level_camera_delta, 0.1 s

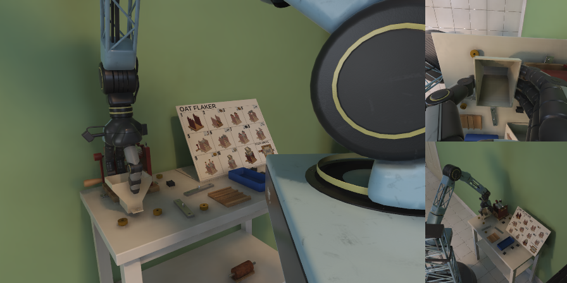R -244 261 723, 0 100 -1, -56 1 83, 74, tips 0 -50 176, 30 48 178, 0 47 178, -30 47 178. Base. Camera 1155, -1 22 98, 100 4 0

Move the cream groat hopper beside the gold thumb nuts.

R499500500500500500485t500525495i500487498m500485498r500486498 B500500500
